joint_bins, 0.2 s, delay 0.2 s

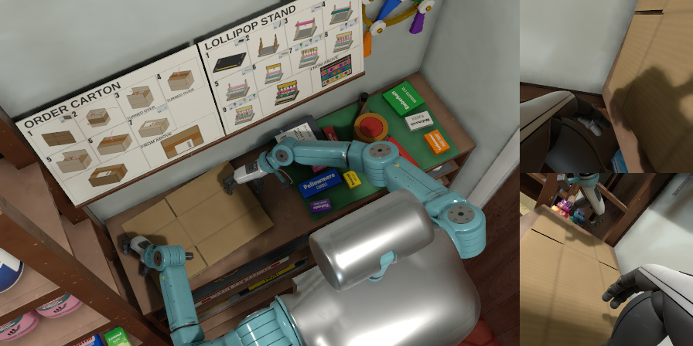R joints 65 4 -88 48 104 -33 -42, 526 80 59, -2 19 -98, 38 91 17, 70, tips 15 4 124, 21 89 126, 4 89 125. L joints 11 34 -12 93 -6 -66 18, 476 463 46, -4 50 -87, -99 -15 -4, 69, tips 15 -5 124, 21 -89 126, 4 -89 125. Torso joints 420. Base. Camera -154 285 1648, 40 -16 -90, -46 -89 -5

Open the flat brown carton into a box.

122 122 134 115 131 127 114 186 128 128 128 128 128 128 128 128 128 128 126 127 121 125 135 130 184 128 128 128 128 128 128 128 128 128 128 128 128 128
